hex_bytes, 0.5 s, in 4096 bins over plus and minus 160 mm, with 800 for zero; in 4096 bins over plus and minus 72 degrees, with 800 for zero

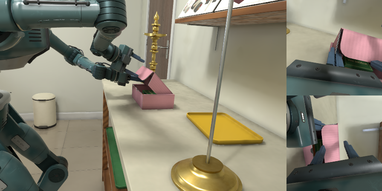R -14 136 1007, 76 42 50, 35 -91 24, 60. L 4 206 1088, 95 18 26, 27 -2 -96, 2. Base. Camera 1096, 1 25 97, 100 -6 0

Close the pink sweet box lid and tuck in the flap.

82B82E78F86B8077F8752800800800800800800FF8800800800
